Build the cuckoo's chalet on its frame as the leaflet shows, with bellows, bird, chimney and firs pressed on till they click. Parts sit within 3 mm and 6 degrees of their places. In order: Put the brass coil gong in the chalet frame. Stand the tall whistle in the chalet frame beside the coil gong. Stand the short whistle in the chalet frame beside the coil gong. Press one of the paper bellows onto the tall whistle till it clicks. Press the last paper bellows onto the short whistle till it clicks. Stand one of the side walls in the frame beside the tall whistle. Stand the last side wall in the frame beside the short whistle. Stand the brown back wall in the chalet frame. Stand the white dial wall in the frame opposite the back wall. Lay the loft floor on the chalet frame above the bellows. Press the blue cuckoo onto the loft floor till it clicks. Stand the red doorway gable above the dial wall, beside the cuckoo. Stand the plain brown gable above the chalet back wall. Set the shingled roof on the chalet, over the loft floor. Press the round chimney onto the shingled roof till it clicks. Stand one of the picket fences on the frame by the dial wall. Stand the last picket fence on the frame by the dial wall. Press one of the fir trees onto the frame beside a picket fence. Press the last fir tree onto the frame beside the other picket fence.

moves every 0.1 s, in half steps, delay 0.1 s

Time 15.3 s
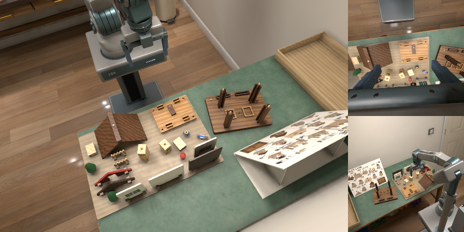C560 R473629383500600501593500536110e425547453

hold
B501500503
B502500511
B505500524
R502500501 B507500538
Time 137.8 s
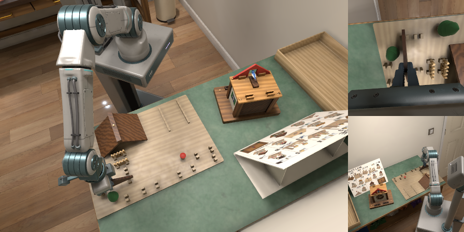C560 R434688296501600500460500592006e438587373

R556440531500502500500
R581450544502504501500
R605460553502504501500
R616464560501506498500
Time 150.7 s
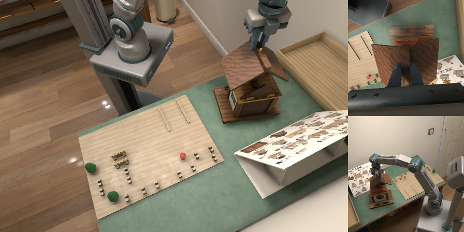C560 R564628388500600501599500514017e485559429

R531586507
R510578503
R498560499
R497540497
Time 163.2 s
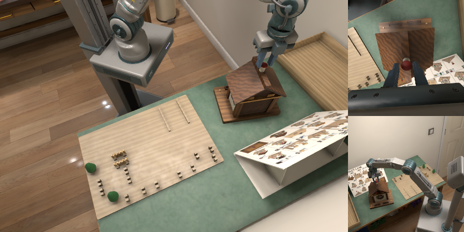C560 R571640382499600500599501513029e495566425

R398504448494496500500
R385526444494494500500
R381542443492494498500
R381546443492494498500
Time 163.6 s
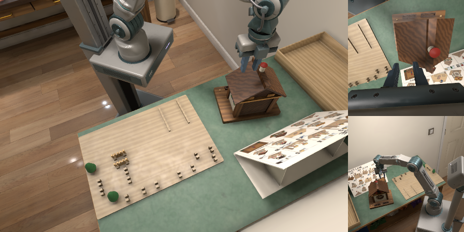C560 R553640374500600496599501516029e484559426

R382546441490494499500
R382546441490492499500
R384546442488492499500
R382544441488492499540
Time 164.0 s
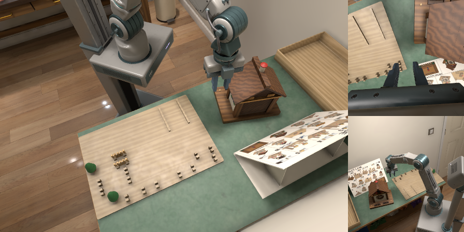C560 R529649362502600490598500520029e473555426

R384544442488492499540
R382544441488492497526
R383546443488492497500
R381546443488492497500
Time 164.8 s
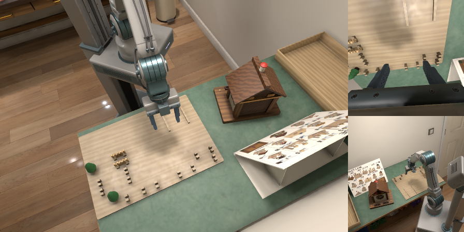C560 R482667339509597476595500532072e459554419

R383546443490494497500
R383544443490492497500
R385546444490494497500e414530438
R390548448492494498500
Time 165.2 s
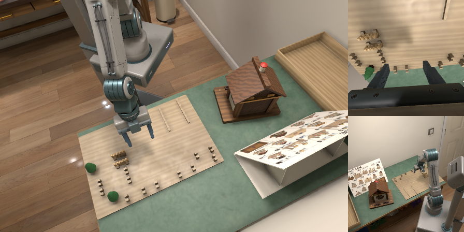C560 R459676328512595470593500536072e449558407

R407550455494496498500
R426554466496496499500
R458554480
R478548490498500499500
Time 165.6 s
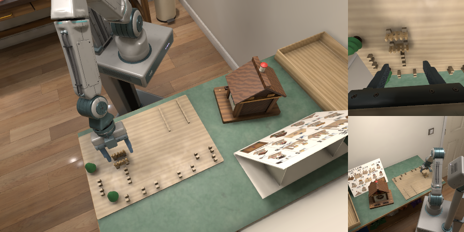C560 R440687319515593467592500540072e432565396

R494528498
hold
R500500500
hold
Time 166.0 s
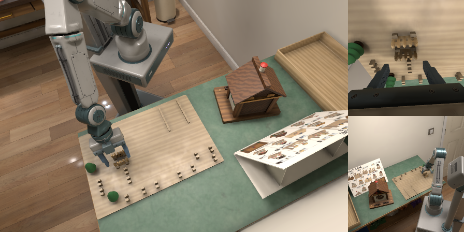C560 R437693318515593466592500540072e428569392

hold
R500510500
R502524499
R502536499
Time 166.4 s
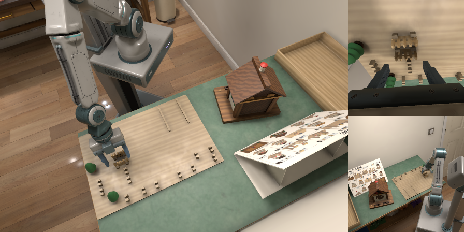C560 R437694318515593466592500540072e428569391

R500540500
R500532500
R500524500
R502512499
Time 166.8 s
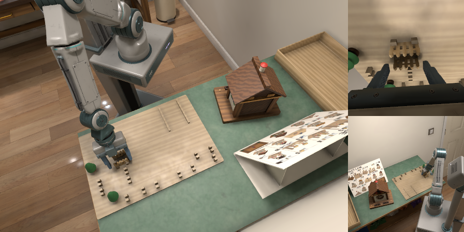C560 R437701318515593466592500539072e425574387

hold
R499500502
R499500502500502500460
R500500500500502500460
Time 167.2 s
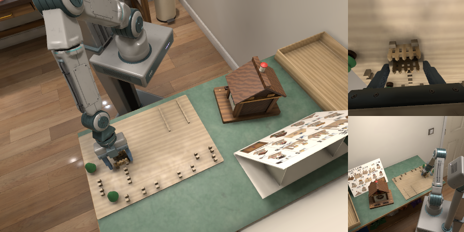C560 R438702318515593466592500540072e425575386

R500500500500500500460
R500498500500500500490
R500498500500500500490
R500490500500500500490
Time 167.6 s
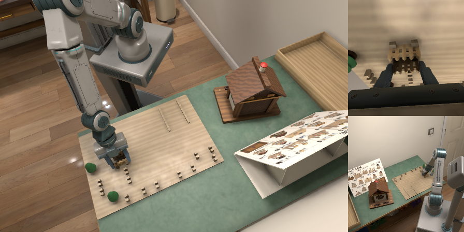C560 R437702318515593466592500539055e425575386

R500480500
R500474500
R502474501
R500484500
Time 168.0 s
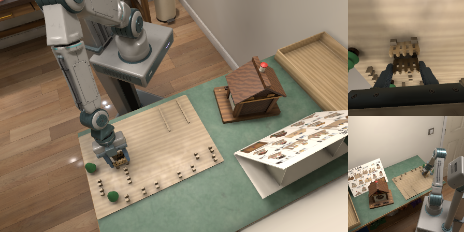C560 R437699318515593466592500539055e426573388

hold
hold
hold
hold
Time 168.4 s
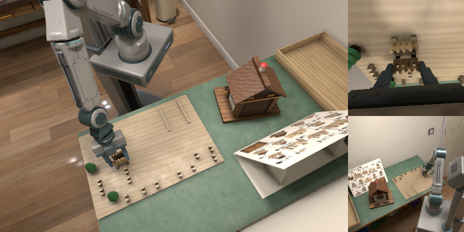C560 R437697318515593466592500539055e427571389

R502472501
R505446504
R521422514
R543422533
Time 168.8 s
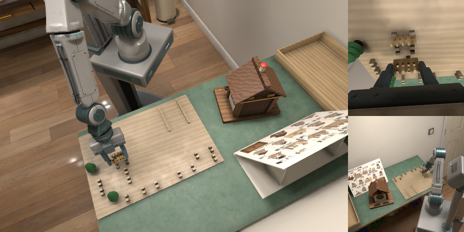C560 R438690318515593466592500539055e429568392

R572436552501502498500
R592458572501506498500
R603482582501506498500
R604496586501506498500
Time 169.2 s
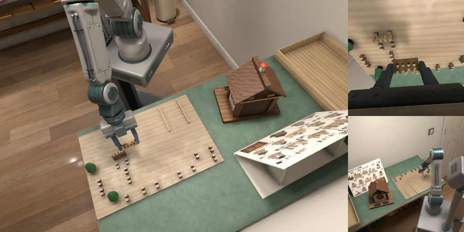C560 R453679329514593465593499537055e439559405

R604508588503508497500
R601514589503508497500
R599518589501508496500
R595520588501508496500
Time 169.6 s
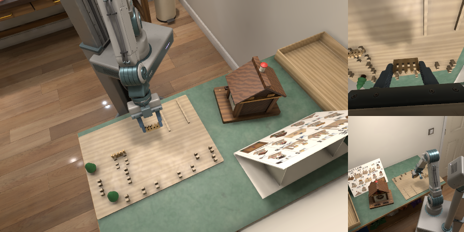C560 R473681347514593465595497532055e451554415

R588518584501508498500
R582518578501506498500
R578518577501504498500
R573520577501506498500
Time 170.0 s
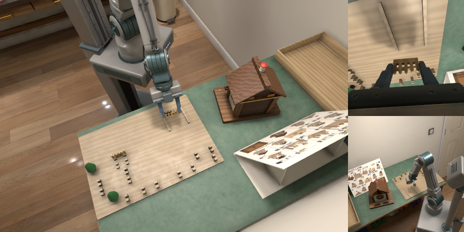C560 R490685363514592465596496526055e464553423

R575518578501506498500
R581518581501506498500
R582518584501506496500
R586520585501506496500
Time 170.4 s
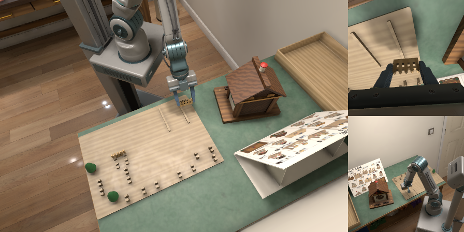C560 R505688378513592464597494522055e478555433

R592518587501504498500
R600516585501504498500
R610512582501504498500e569548628
R616508575501504498500e562556626
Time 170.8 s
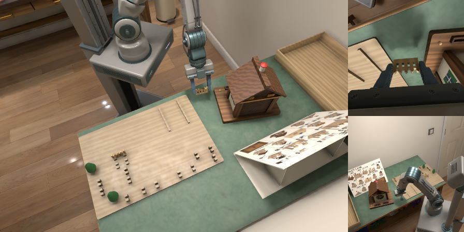C560 R524692395513592464598493518055e493560452

R622502562501504498500e553562619
R627496551e547568603
R630492540501502498500e543570581
R629488531e544568558
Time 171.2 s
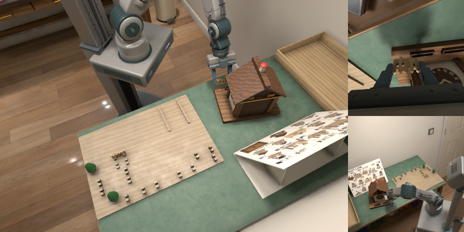C560 R548692406513592464599492515055e504573476

R623488521501502498500e543564537
R611494513e543558518
R591506503e541552501
R564516494e536540490
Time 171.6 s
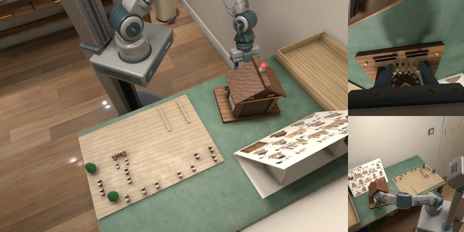C560 R572690410513592464599492513055e513586485

R535524485e528528483
R515522484e518516482
Re509506490
hold
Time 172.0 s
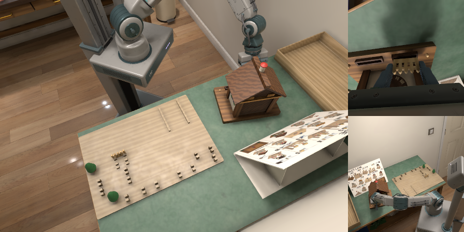C560 R579694408513592464599491514055e519593483

hold
R498500499
R499500498498502499500
R501504496
R501510496498502501500
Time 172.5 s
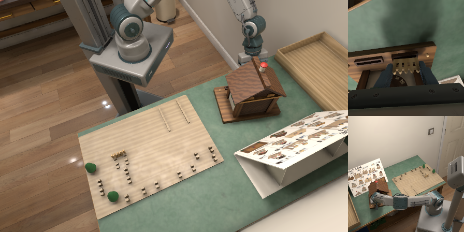C560 R579694407513592464599491513055e519593482

R501514496
R501512498
R498508499
R496504499
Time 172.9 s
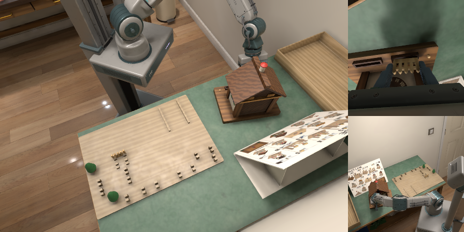C560 R579696407512592462599492512055e521595483

R496504499499500504500
R498504499499500510500
R500508500498500514500
R500510500498500514500
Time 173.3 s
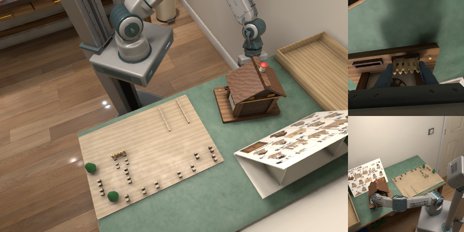C560 R579697407510592462599494513055e521597483

R500510500
R500508500
hold
R500502500
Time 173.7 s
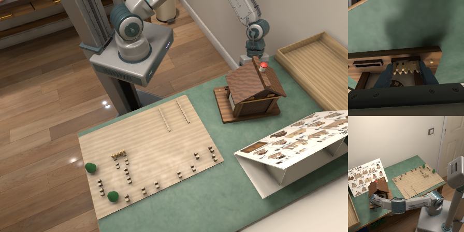C560 R579699407504592461599501513055e523601484

hold
hold
R500502500500500500510
R500502500500500500506
hold
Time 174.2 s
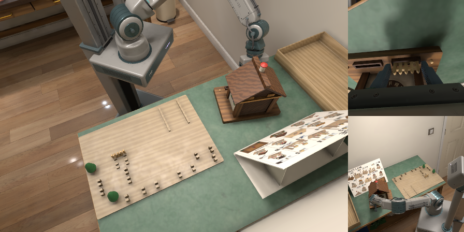C560 R579699407505592461599501513065e523601484

hold
R498490506
R494470521
R475452530
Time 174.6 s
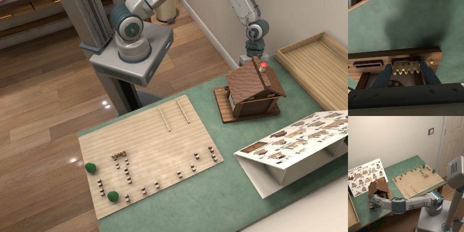C560 R579698408505592461599500513061e523601484

R444444528500498500500
R412448510500496500500
R387456488500492500500
R376470468502492501500
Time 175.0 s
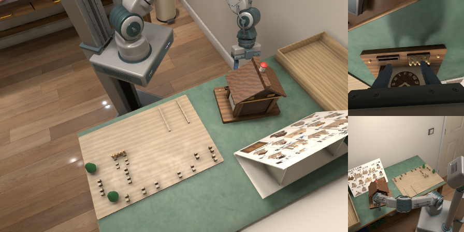C560 R566688412506592461599500515061e514590489

R375482451501492502500
R378492438499490502500
R381496428499490502500
R385500423500492500500
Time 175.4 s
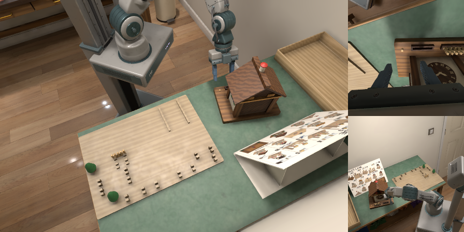C560 R542685402508592462598500522061e502573480

R386502417500492500500
R392504421500492500511
R401502426502494501500
R410504430500494500500
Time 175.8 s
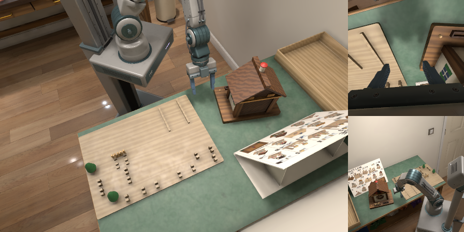C560 R520685387511592463596500528072e492560457

R420504438499496502500
R426504445499496502500
R431502449500496500500
R431502449500496500500
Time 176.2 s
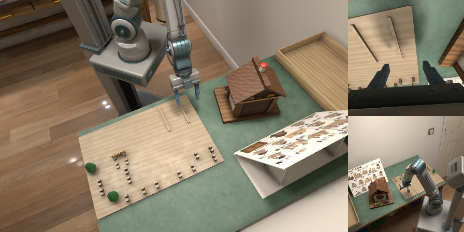C560 R504686375512592464595500531072e482555438

R431502449
R435504452502498501500
R435504452500498500500
R430502447500498500500
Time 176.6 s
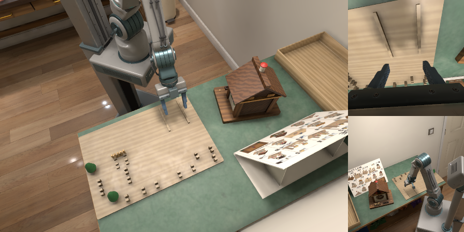C560 R491687366512593464594500533072e470554425

R429502449500496500500
R428502448
R420502444500498500500
R415502440500498500500
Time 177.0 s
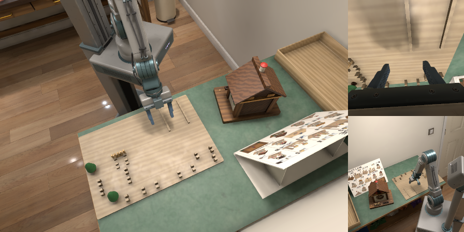C560 R477687355513593465593500536072e457554415

R406502436500498500500
R396502428500498500500
R387500424500498500500
R386500426500498500500e412526473
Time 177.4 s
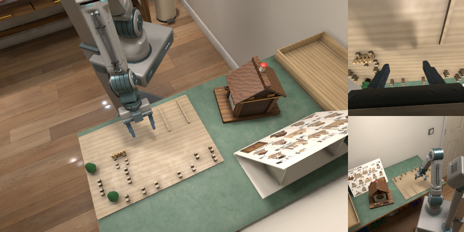C560 R458687342514593465593500538072e440557407

R393502432500498500500e424528476
R409508441500498500500e436530475
R428518454
R454530472
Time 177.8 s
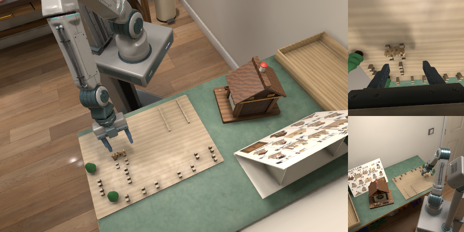C560 R438688329515593466592500539072e424563402

R479532486
hold
R498506499
hold
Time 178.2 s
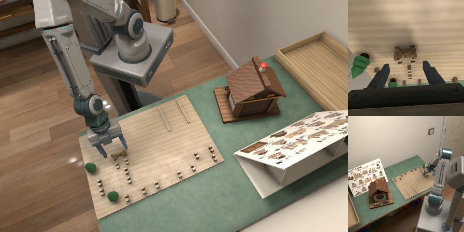C560 R434693326515593466592500539072e419567397

hold
R500510500
R500522500
R500536500
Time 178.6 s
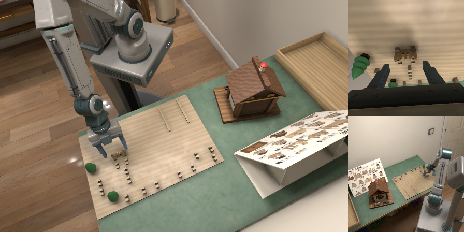C560 R434694327515593466592500539072e419568397

R500540500
R502532501
R502522501
R500512500
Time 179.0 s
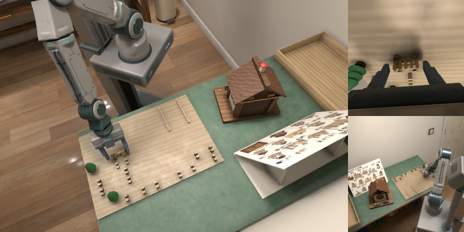C560 R434701326515593466592500539072e417572392

hold
hold
R500498500500500500460
R500498500500500500460
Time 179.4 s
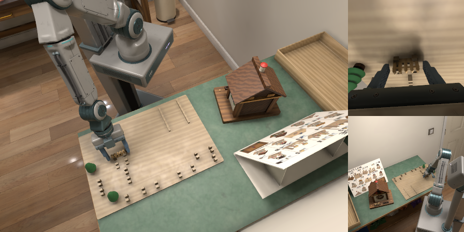C560 R434702326515593466592500539072e417573391

R500500500500500500460
R499500502500500500490
R500498500500500500490
R500488500500500500490
R500480500
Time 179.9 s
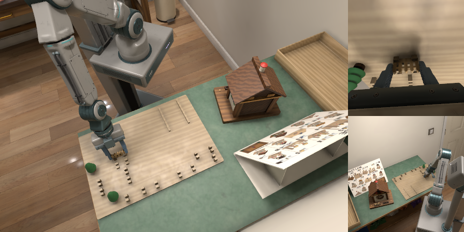C560 R434702327515593466592500539055e417573392

R499474502
R500476500
R500482500
R502494501
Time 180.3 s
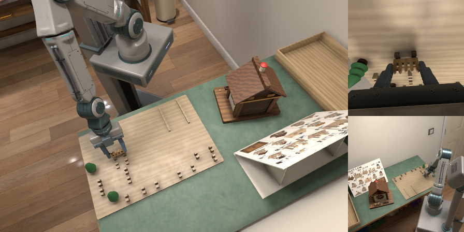C560 R434698327515593466592500539055e418570394

R502500501
hold
hold
R510478507
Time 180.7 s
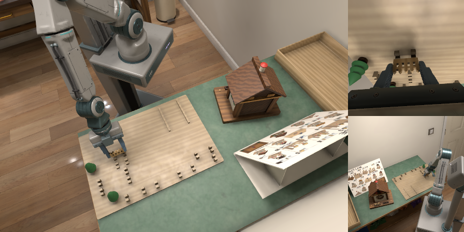C560 R434697327515593466592500539055e418569395

R522458517
R548454535
R572472554
R593490568500502500500
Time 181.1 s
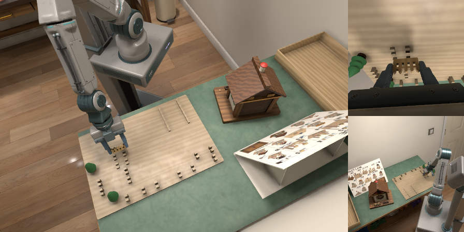C560 R438691330515593466592500539055e422565400

R603498575
R608502581499502502500
R608504581501504502500
R606504580
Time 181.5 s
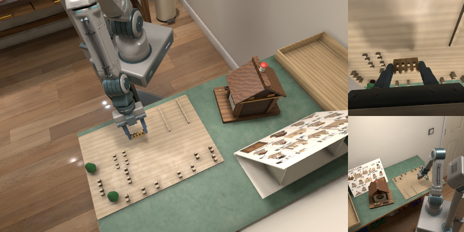C560 R458690344514593465592501538055e438559406

R605504578500504500500e593488537
R603502575499504502500e588492542
R603502575499506502500e586494548
R604500574499506502500e583496553
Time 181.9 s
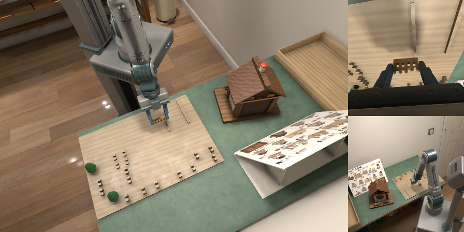C560 R478690359512593464594501535055e457556413

R600498572499506502500e574498553
R593496566499506502500e561500549
R594494564499506502500e550502543
R598494566499508502500
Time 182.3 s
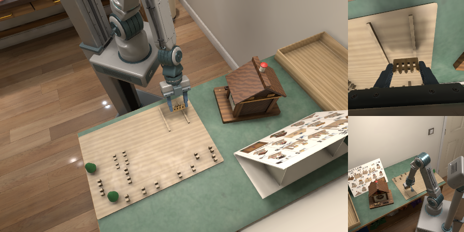C560 R498690373509593463595503531055e472555423

R602492571499510502500
R608490575501510502500
R611488576501510502500
R612488574501510502500
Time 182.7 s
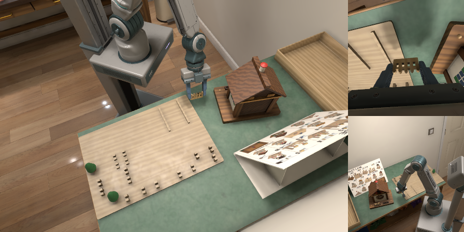C560 R518688387505592462597505525055e479556429

R611488571499512502500
R611488569499512504500
R607496562499510504500
R598508549499508502500
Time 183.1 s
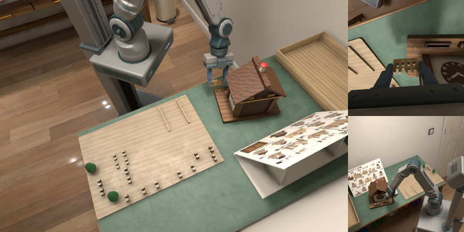C560 R540686401500592462598508518055e489561430

R577526522500506500500
R552538500
R523538484
R507528481
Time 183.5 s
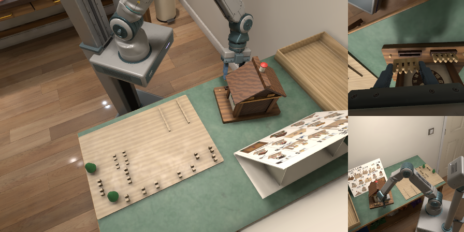C560 R557690407496592462599509513055e502569430

R500514485
hold
hold
hold
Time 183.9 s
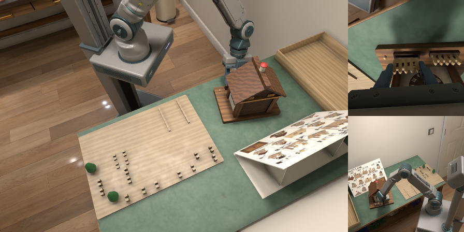C560 R558694404497592462599509513055e504571428

R498506501
R498512499
R500516500
R500512500
